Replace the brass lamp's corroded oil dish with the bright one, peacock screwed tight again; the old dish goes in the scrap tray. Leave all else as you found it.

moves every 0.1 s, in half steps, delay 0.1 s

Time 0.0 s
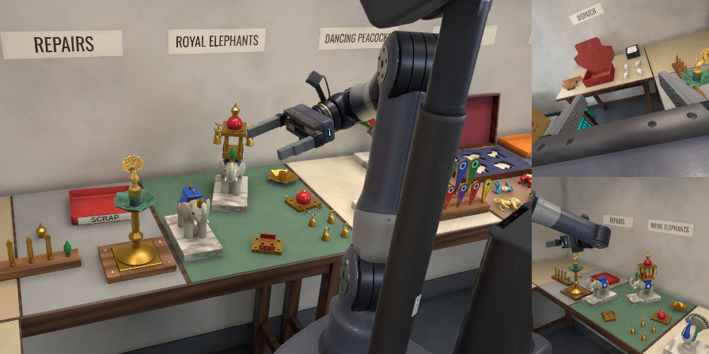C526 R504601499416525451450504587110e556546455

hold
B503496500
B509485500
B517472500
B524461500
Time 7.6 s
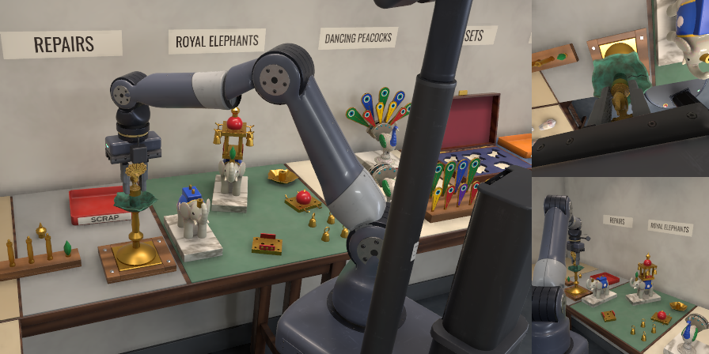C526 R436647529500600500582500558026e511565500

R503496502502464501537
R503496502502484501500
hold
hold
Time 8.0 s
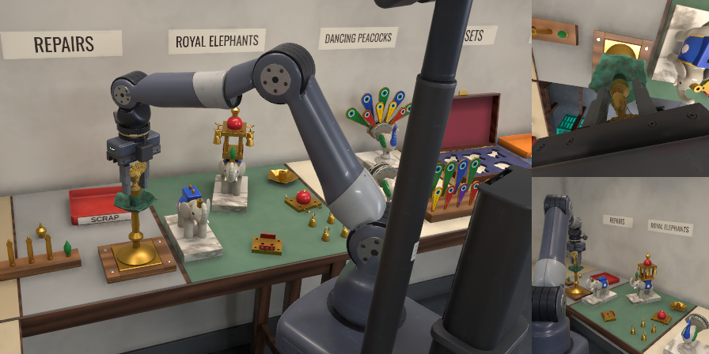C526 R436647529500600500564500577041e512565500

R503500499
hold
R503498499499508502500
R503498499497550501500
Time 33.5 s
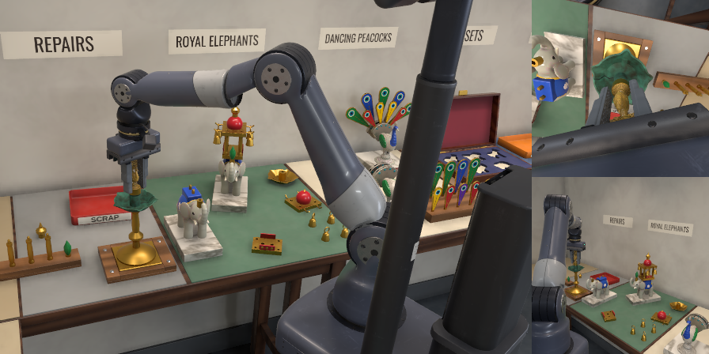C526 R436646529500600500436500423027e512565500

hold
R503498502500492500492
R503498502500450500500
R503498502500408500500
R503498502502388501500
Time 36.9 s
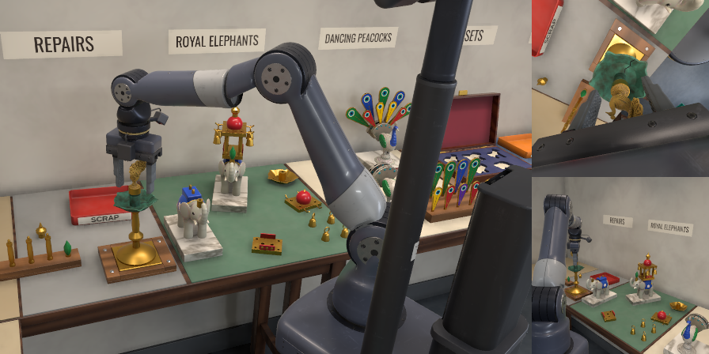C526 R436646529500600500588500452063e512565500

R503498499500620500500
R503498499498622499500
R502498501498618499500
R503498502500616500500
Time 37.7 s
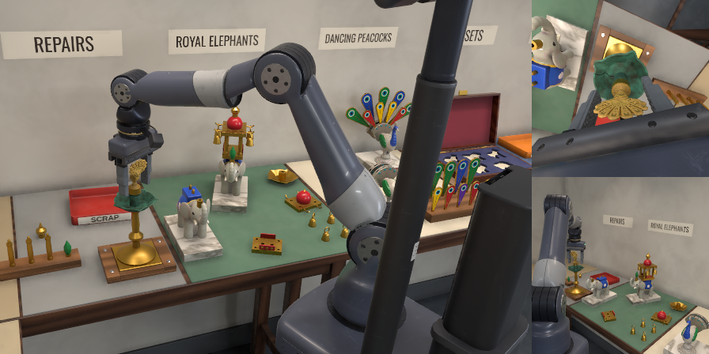C526 R436646529500600500444500417059e512565500

R503498499499504502463
hold
hold
hold
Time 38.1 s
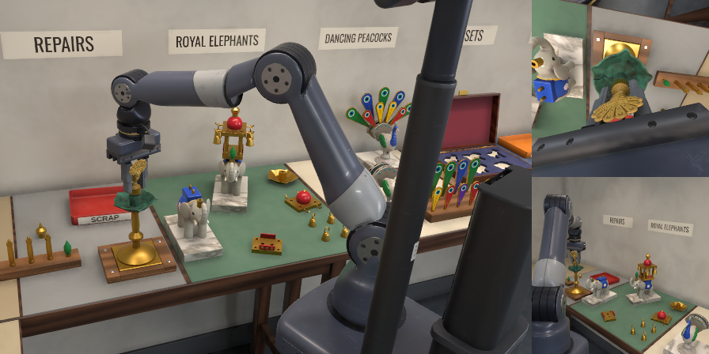C526 R436646529499600500435499424027e512565500

hold
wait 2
R503498502500452500500
R503498502500402500500
R503498502502388501500
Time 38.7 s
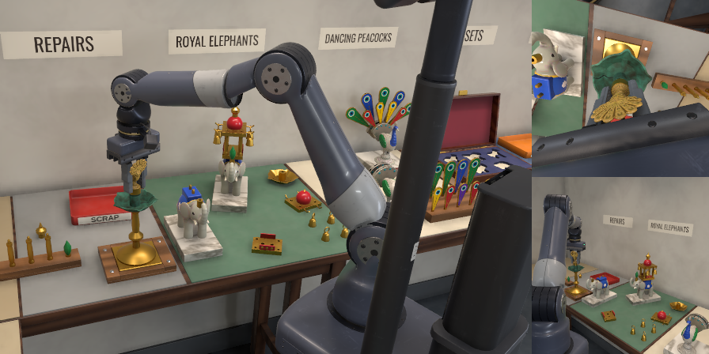C526 R436646529500600499456499410026e512565500

R503496502502386501500
R503496502502384501500
R503496502502384501500
R503496502502384501500
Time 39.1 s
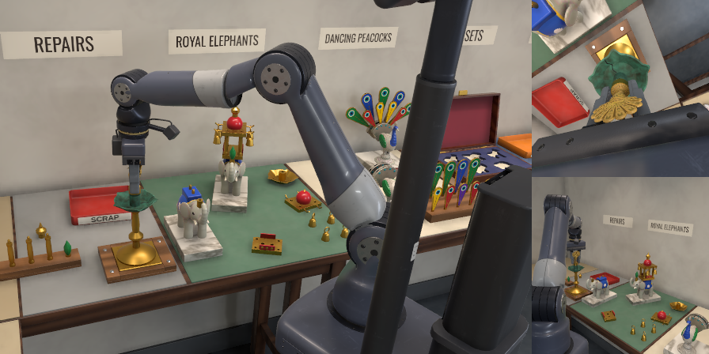C526 R436646529500600499529499404026e512565500

R503496502502386501500
R503496502503388502500
R503496502502386504500
R503494502501384503500
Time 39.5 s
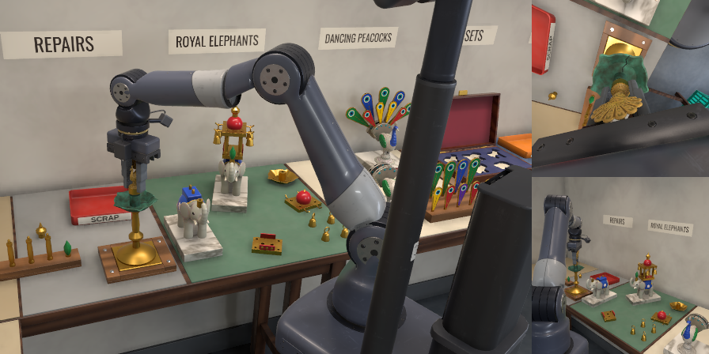C526 R436646529500600500596499471026e512565500

R503494502502386501500
R503494502502386501500
R503494502501394503500
R504494500501424503500
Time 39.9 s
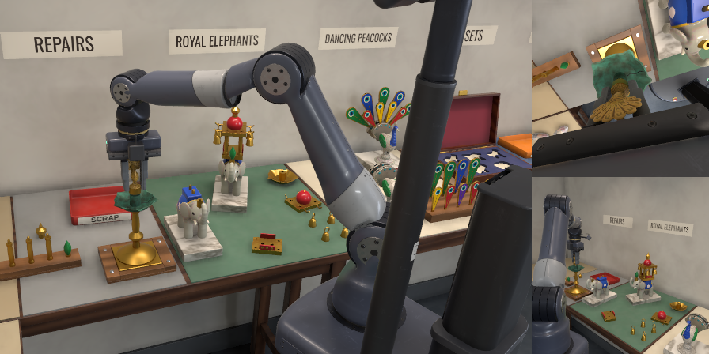C526 R436646529500600500584500554026e512565500

R504496500502462501500
R504496500501486498500
hold
R503498502500500500500
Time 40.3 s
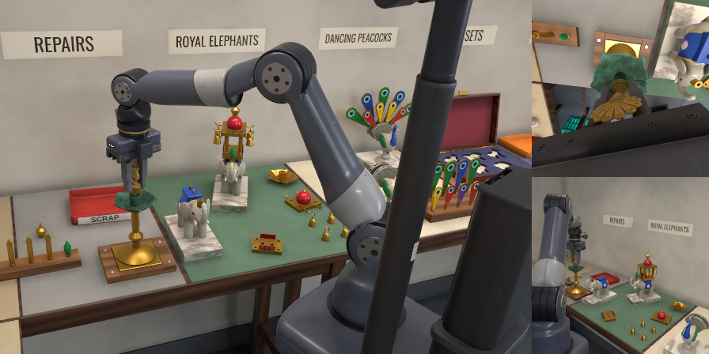C526 R436646529500600500567500574026e512565500

hold
hold
R504480500
R508464503500504500500
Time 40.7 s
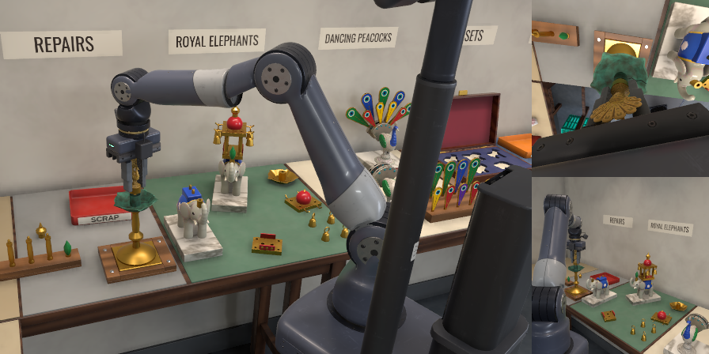C526 R436644529500600500566500575026e512565500

R530456517500510500500
R553458532500518500500
R574472543500526500500
R588488552500530500500
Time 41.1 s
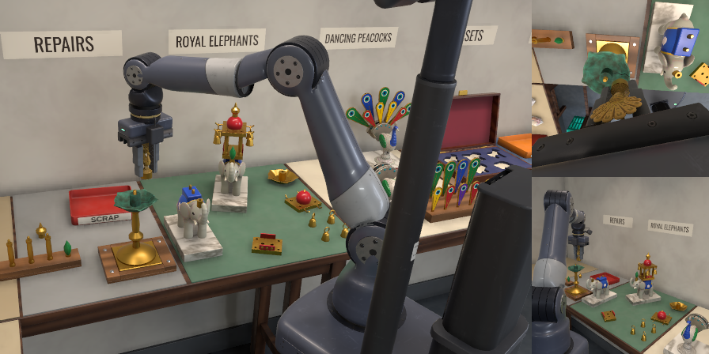C526 R446637535500600500576500566026e521560500

R593498555500532500500
R591498554500532500500
R593498555501532498500
R593498555501532498500
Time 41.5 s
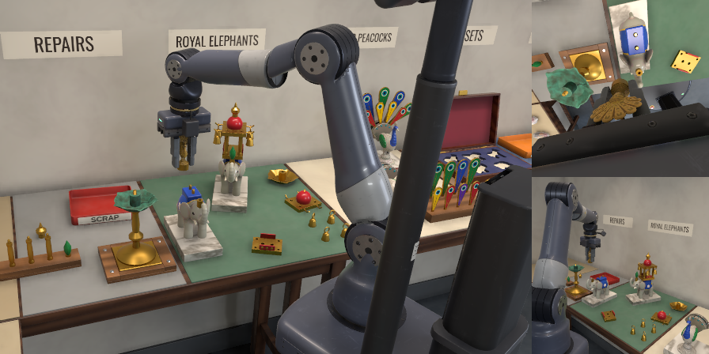C526 R463637546499600499588501548026e530555501

R592498557500532500500
R590496556500532500500
R591498554501532498500
R591498554501530498500
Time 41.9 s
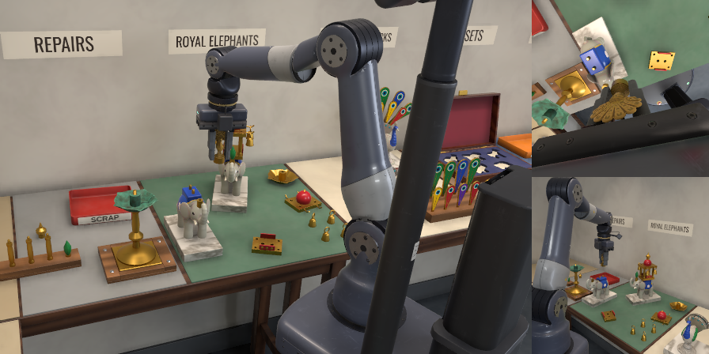C526 R486637559500600500598501522026e542552503

R591504554501530498500
R588510555500532500500
R586528551500530500500
R579546546501526498500
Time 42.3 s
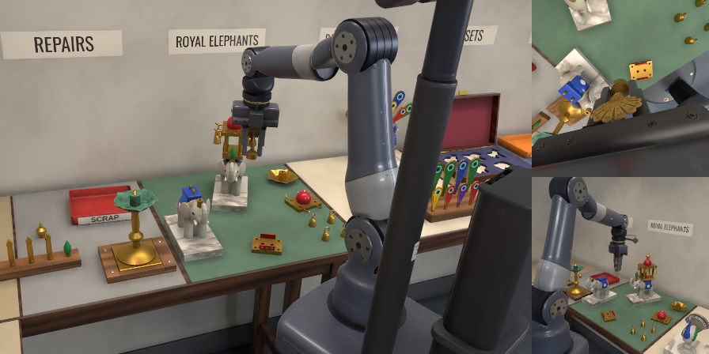C526 R503639570499600499600501502026e547551504

R563568538501522498500
R548584529501518498500
R530596517500510500500
R516600508502504501500
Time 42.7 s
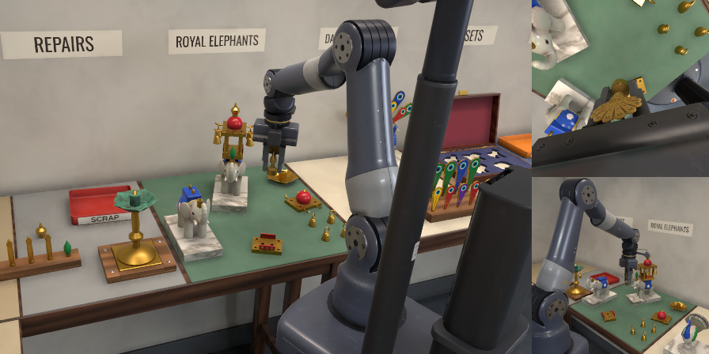C526 R515655577500600499599500486026e548553512

R506604502
R503602499500502500500
R501598498
R501592498
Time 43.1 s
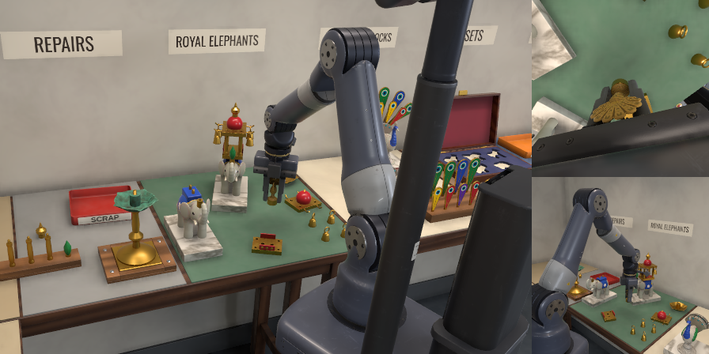C526 R516681578500600499599500485026e542562526

R501568498
R501544498
R501530498
R500520500
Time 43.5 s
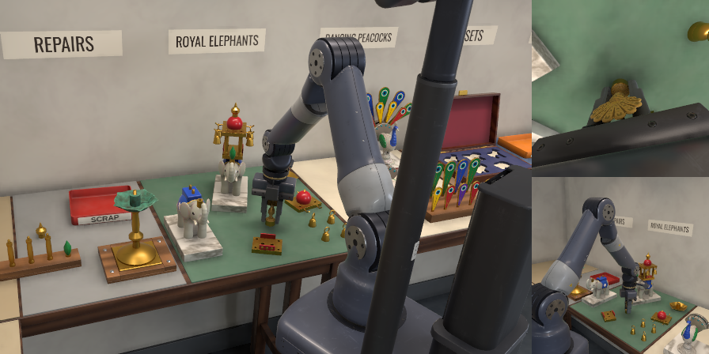C526 R516692578500600499599500485026e539566532

R500508500
hold
hold
R500498500
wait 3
R501500498500500500525
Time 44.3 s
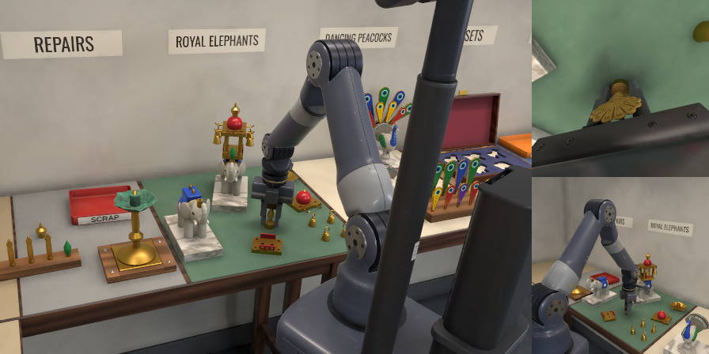C526 R516694578500600499599500485026e538568533

hold
hold
hold
hold
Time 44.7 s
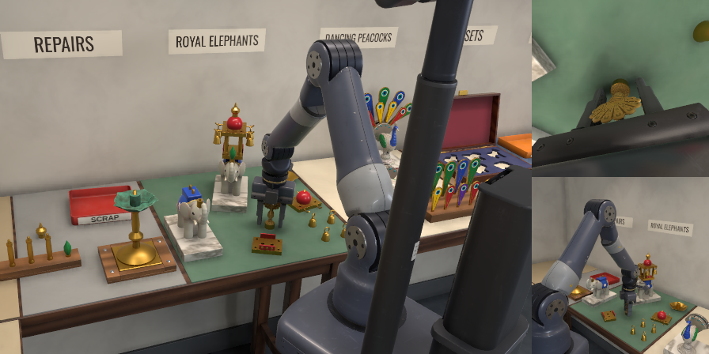C526 R516694578500600499599500485051e538568533

hold
R503488499
R503462499
R500434500
R500412500
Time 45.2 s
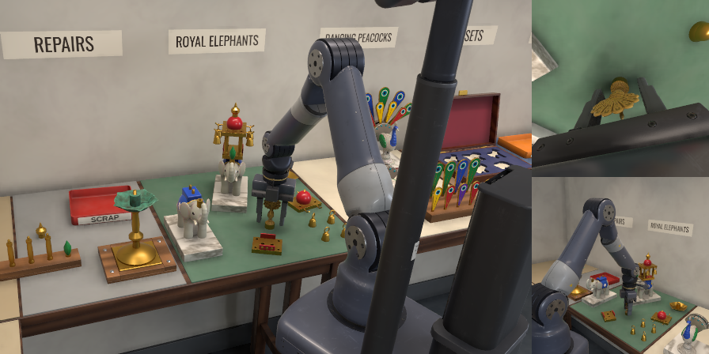C526 R516690578500600499599500485051e539566531

R499400497
R498396496502498501500
R488400490503494502500
R467412474504486505500
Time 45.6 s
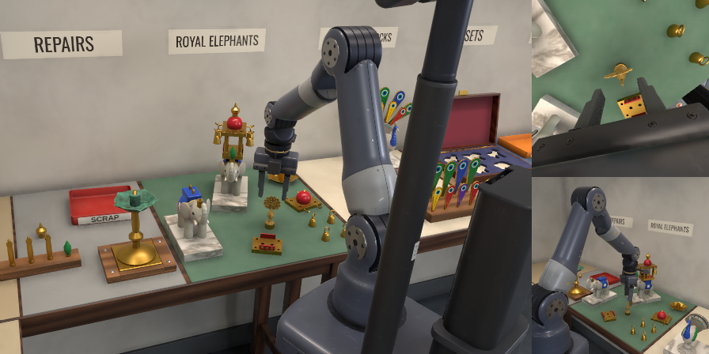C526 R516669578499600500599501486051e545557519

R446426458508476510500
R430450446511470512500
R423468439514468511492
R418474435516466513500
